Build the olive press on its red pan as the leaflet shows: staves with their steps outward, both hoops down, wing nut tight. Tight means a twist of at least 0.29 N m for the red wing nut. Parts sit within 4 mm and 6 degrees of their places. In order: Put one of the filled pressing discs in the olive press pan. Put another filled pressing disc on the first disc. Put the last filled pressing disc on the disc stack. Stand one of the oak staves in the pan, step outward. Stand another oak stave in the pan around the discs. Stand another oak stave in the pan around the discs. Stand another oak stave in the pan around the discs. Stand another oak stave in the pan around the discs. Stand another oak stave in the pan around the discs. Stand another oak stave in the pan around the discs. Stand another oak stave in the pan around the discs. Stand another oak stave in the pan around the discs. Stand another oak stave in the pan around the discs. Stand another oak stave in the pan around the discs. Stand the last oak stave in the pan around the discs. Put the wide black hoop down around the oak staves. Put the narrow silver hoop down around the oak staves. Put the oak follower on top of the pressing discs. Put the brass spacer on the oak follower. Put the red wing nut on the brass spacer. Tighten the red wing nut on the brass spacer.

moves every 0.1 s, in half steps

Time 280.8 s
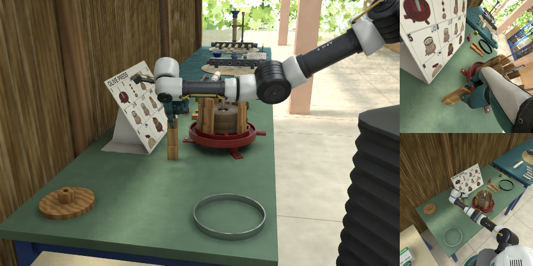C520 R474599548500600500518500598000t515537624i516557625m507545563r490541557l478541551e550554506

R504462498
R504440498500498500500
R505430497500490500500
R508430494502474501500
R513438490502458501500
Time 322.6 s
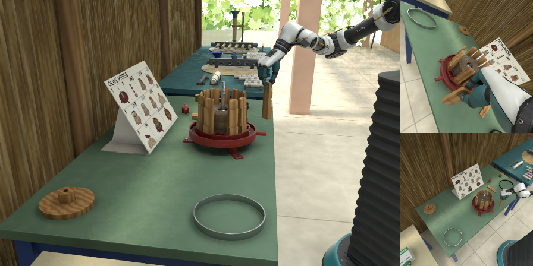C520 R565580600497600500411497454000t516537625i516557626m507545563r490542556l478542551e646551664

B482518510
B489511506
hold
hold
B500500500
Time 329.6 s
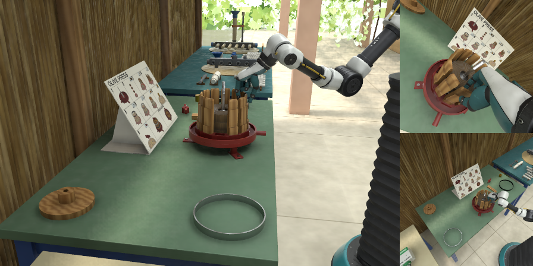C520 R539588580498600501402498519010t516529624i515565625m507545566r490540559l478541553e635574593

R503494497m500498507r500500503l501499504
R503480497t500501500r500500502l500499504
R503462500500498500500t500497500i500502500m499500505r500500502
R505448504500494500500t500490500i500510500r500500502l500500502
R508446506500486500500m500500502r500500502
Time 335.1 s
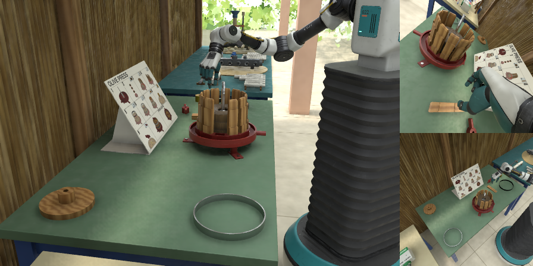C520 R511592650500600500461499408026t515519625i515575625m506544574r490540566l478539559e595558692

R519568521500458500500
R516564518500460500500
R514560517500464500500
R513546513500472500500
R509530511503480500500
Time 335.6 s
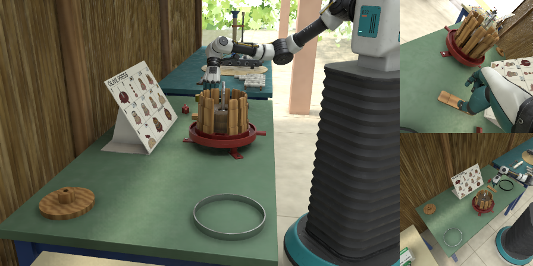C520 R515608655500600499490499401026t515519625i515575625m506544574r490540566l478539559e593561687

R506514505503488500500
R504506501500494500500
R504500501
hold
hold
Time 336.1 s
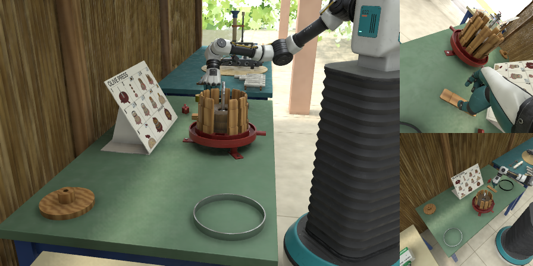C520 R515610655500600500494500400026t515519625i515575625m506544574r490540566l478539559e592561685

R503516500502500501500
R503536503
R503558503
R502562501
R503558500502498501500
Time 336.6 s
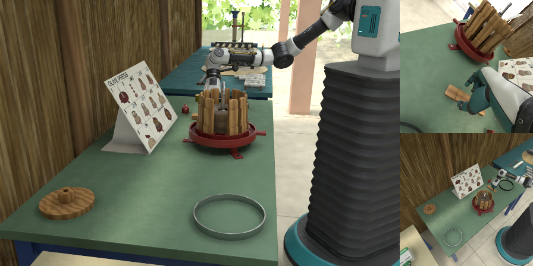C520 R515622656500600500494500400026t515519625i515575625m506544574r490540566l478539559e592564681

R503544500
R503534500
R503526500
R503514500
hold
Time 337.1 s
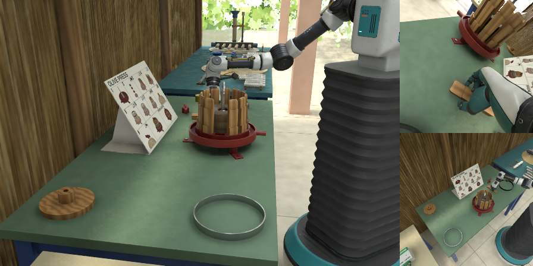C520 R515630656500600501495501400026t515519625i515575625m506544574r490540566l478539559e591565676

hold
Rt500507499i500496500
hold
Rt500506500i500496500
Rt500503500i500496500
Rt500498500i500501500
Rt500503499i500496499m500500499r500500499
Rm500500497r500500497l501500498
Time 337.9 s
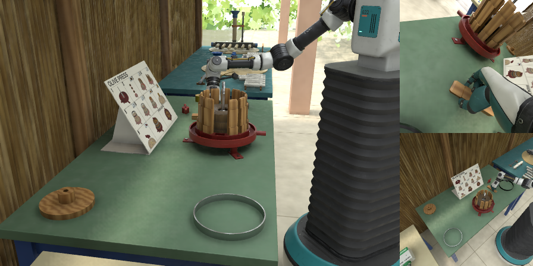C520 R515630656500600501495501400018t515524624i515572625m506544574r490540566l478539559e591565677

Rt500504499i500495499
Rm500500497r500500497l501500497
Rm500500497r500500497
Rt501504500m500500497r500501498l500501498
Rr500501498
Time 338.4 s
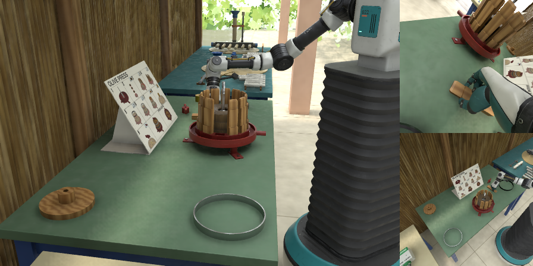C520 R515630656500600501495501400017t515525624i515571625m506544569r490540561l479540555e591565677

R501484498
R501464498
R503444500
R504428498500500497500
R504418498
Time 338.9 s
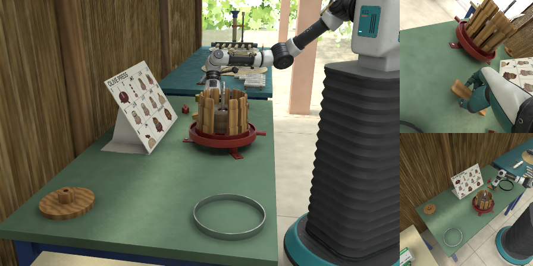C520 R515621656500600501495501400017t515525624i515571625m506544568r490541560l479540555e592564681

R501412498
R503420500500500497500
R503434500t500505499m500500499l500500499
R501456498499500489500
R498476499500502479500
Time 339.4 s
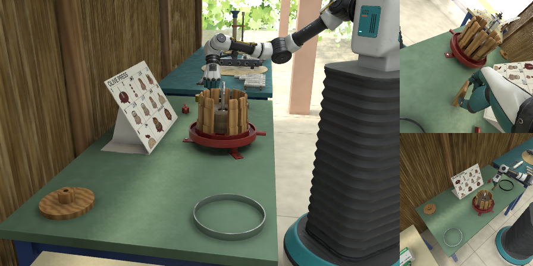C520 R515604656503600501495501400017t515525624i515571625m506544567r490541560l479540554e590559686

R497492497499502473500
R497496497498500475500
R500496497498498480500
hold
R506496499501500496500
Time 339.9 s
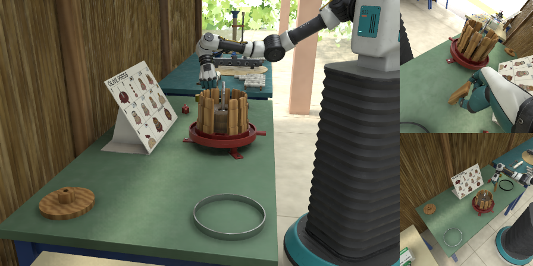C520 R514603656522598499495500400017t515525624i515571625m506544567r490541560l479540554e581555675

R504496501
hold
hold
hold
R504494498499500504500t499508498i501492499
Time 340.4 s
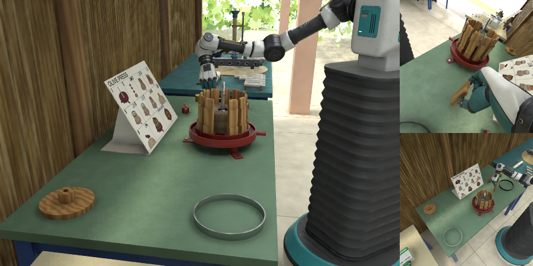C520 R515603656523597499495501400017t515525624i515571625m506544567r490541560l479540554e581555675

R503492500t500511497i502489498m500501498r499501498l500501499
R502500501499500504500m500500497l500501498
R503506500t501508498i501492498m500500498
R504506498t500502500i500497500m500500501r501499501l500499500
Rt500499500i499501500m500500502l500499501
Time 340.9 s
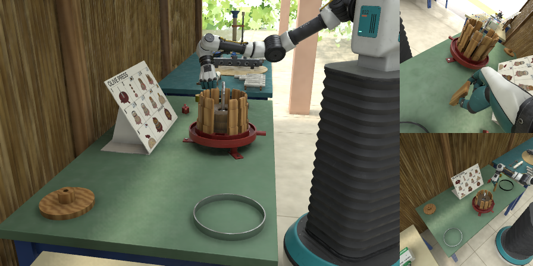C520 R514604656520598499495500400016t514526624i515570625m506544565r490542558l478541552e582555676

Rt500497500i499504500
Rt500496500i500505500
hold
Ri501500500
Rt501497500i500499500m500500503r500500502l500500502
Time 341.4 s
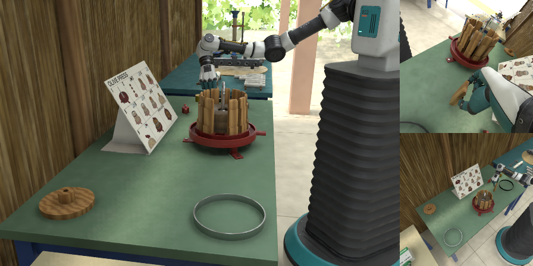C520 R514604656520598499495500400023t514521624i515575625m506544567r491541559l478540553e582555676

R504494498t501493500i500503500m500500505r500498503
R508482499502502504500i500504500m500500506r500498503
R514470499502504507500i500504500r499499503l500500502
R516470500501510508500m500500503
R514478499499520507500
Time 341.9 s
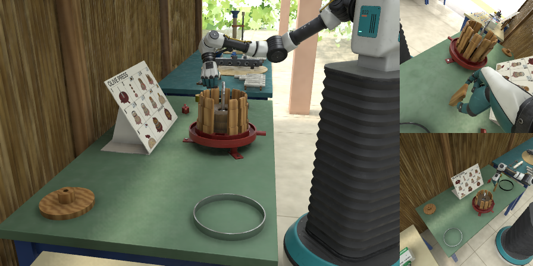C520 R516600656516599499492501400031t515515624i515579625m506544573r490539564l478540556e586557682

R508488499501534506500r500500502l501500502
R506494499501546506500
R503496500501554506500r500501501
R504496498501554506500r500501501l500499501
R504496498501552506500
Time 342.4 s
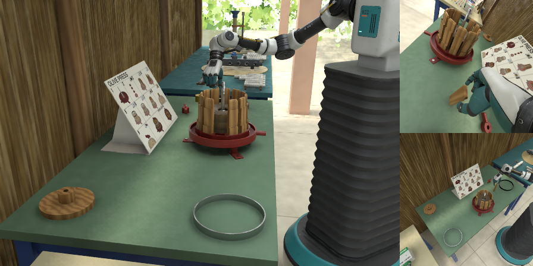C520 R516599656510599495454500411032t515514624i515579625m506544574r490540566l479540559e598556698

R504496498502550504500t500506500i500494500l500499501
R504496498502546504500t500512500i500488500
R504496498502544504500t500512500i500488500
R503498497502544504500t500501500i500499500
R501498498505546504500t501505499i501495499m500500499r500500499l501500499
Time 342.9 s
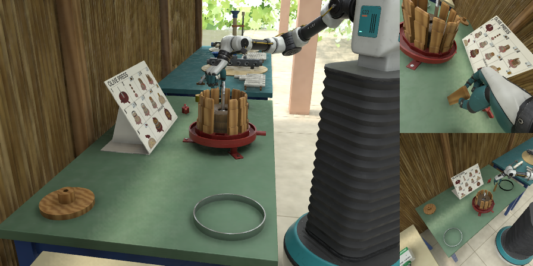C520 R517599656505600494423499436016t515525624i515568625m506544574r490540566l478539559e607554706

R503498497505548504500t500503500i500497500m500499500r500501500l501500500
R503496497505550504500t500503500m500499500r500500501
R503498497506554502500t500499500i499501500m500500501r500500501
R503498497507556501500t500505499i500495499m500501499r500500499l500500499
R503498497506556499500t500501500i500498500m500501500r500500499l499500500
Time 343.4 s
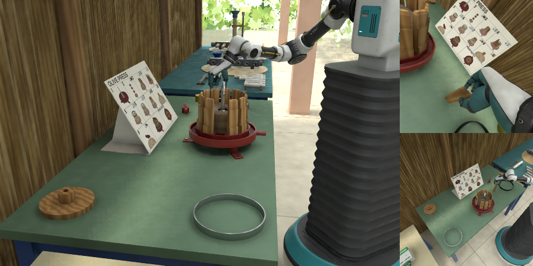C520 R517599656500600497403499477012t515528624i515566625m506543574r490540566l479539559e612565699

R503498497506550499500t501505499i501494499m500500499r500500498l500500499
R501498498504538501500t501508498i501491498m500500497r500500497l501500497
R501498498504524501500t500502501i500497501m500500501r500500501l501500501
R501498498503512500500l500500502
Rt499496501i499503501
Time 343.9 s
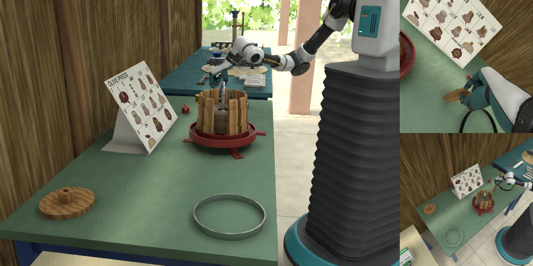C520 R517599656499600500400499506004t515532624i516560626m506544574r490540566l479539559e612574687

Rt500506499i501494498m500500499r500500499l500500499
R501496498t500505500i501494500m499500500r499500500l501500500
Ri500497501r499500500l501500500
Rt500500499i500501500m500500501l500500501
Rt501504498i501496497m501500499r500500499l500500499
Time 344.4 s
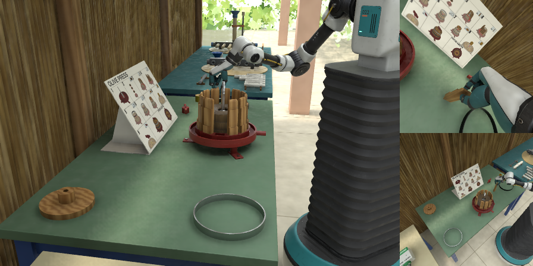C520 R517599656499600500400499506001t515535624i516557626m506544574r489540566l479539559e612574687

Rt501509497i502491496m501500497r501500497l500500497
Rl501500497
Rt501509498m500500497r500500497l501501497
Ri501491497m500500497r500500497l501501497
Rt501509497m500500497r500500497
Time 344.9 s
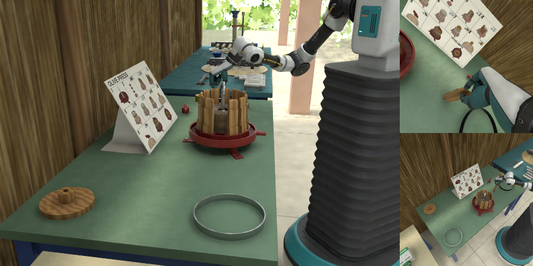C520 R517599656499600500400499506000t516536624i517556625m507544570r490540562l479540555e612574687

Ri501490496m500500497r500500497l500500498
hold
Rm500500497r500501497l500500498
hold
Rt501510497m500500497l500501498
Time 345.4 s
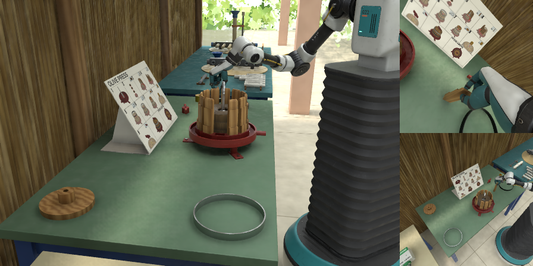C520 R517599656499600500400499506000t515536624i516556624m507544566r490541558l479540552e612574687

R500496497m500500497r499501499
hold
hold
Rm500501499r500501499l500501500
hold
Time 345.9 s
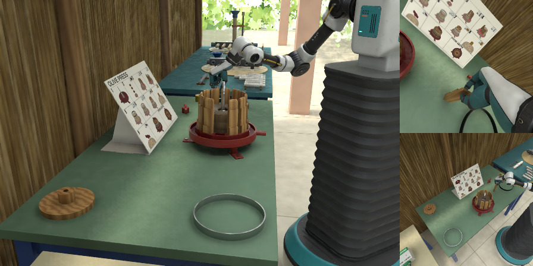C520 R517599656499600500400499506000t515536624i516556625m507545563r490542556l478541551e612574687

hold
R501484498
R501468498
R500446497500498500500
R499434492500496500500
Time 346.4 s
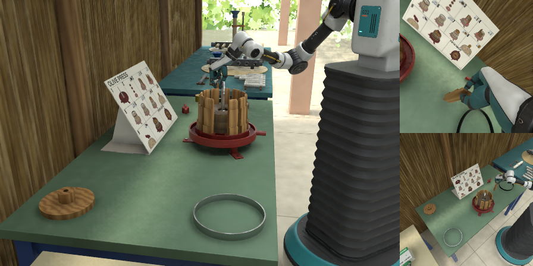C520 R516592655499600500400499505000t515536624i516556625m507545562r490542556l478542551e610572689

R495430478500488500500
R488436461500478500500
R481436445500468500500
R475434430500460500500
R473430423502454501500
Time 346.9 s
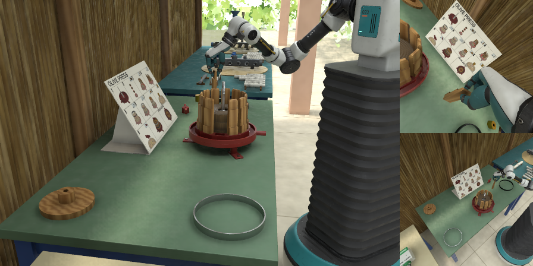C520 R512576643499600500402499480000t515536624i516556625m507545562r490542556l478542551e599570681

R473428420502452501500
R475428421502454501500
R475428421499454502500
R475428421499454502500
R475428424499454502500
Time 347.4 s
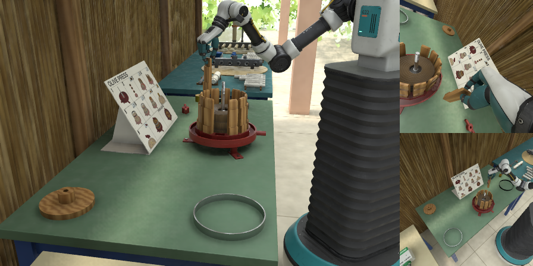C520 R505559624498600500418499443000t515536624i516556624m507545562r490542556l478542551e583564658

R475426421502454501500
R475426421502454501500
R476428423499454502500
R477432428499456502500
R482440438499462502500
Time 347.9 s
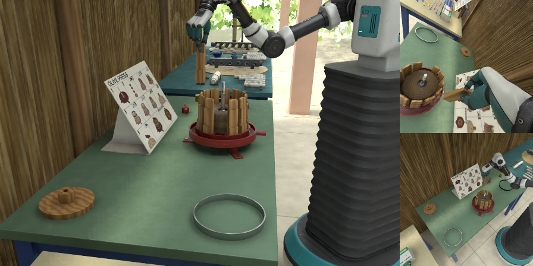C520 R497542605498600500447499415000t515536624i516556624m507545562r490542556l478542551e571545638

R486450449499470502500
R491464464499480502500
R495476478500488503500
R501486490
hold
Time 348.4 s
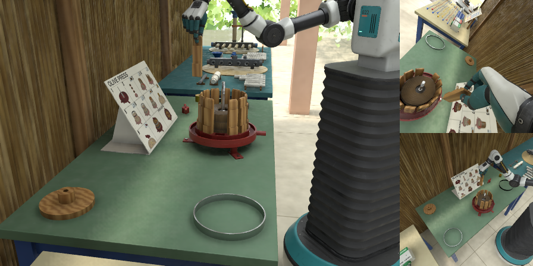C520 R495536598497600499459498409000t515536624i516556624m507545562r490542556l478542551e567534630

hold
R503496500500500500500
hold
hold
B499503505
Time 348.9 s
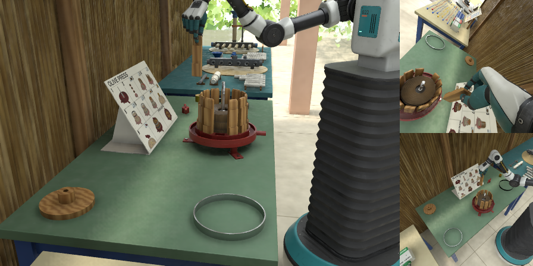C520 R495536598498600499459498409000t515536624i516556624m507545562r490542556l478542551e567534630

B496511519
B492521537
B489528550
B488531555
B489529550
